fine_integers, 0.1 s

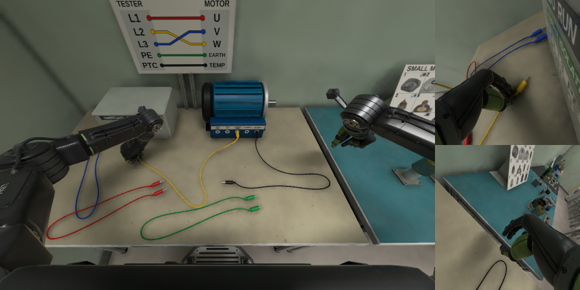R 455 -439 142, 7 3 -100, 30 -95 0, 21, tips 15 29 124, 24 65 125, 7 65 125, -10 40 66, -22 39 60. L 480 344 15, 4 6 -100, 44 -90 -4, 2, tips 15 -37 125, 23 -56 125, 6 -53 125, -10 -41 66, -22 -39 60. Base. Head 0 52. Camera 99 -1 585, 62 0 -79, 0 -100 0
45523,-43877,14180,-30890,-4701,-1112,2082,1491,2901,12388,2370,6487,12539,654,6478,12544,-985,4047,6582,-2157,3868,5976,48045,34398,1541,-30085,-6994,-891,245,1537,-3703,12487,2344,-5559,12529,600,-5337,12528,-988,-4067,6625,-2162,-3871,5999,0,0,0,7,9014

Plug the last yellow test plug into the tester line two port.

45528,-43869,14188,-30887,-4698,-1112,2101,1504,2889,12389,2376,6535,12553,647,6525,12558,-990,4119,6512,-2135,3862,5978,48015,34457,1450,-30070,-6996,-867,0,1537,-4303,12387,2344,-5059,12529,600,-4837,12528,-990,-4069,6626,-2141,-3872,6012,0,-9,0,11,9008
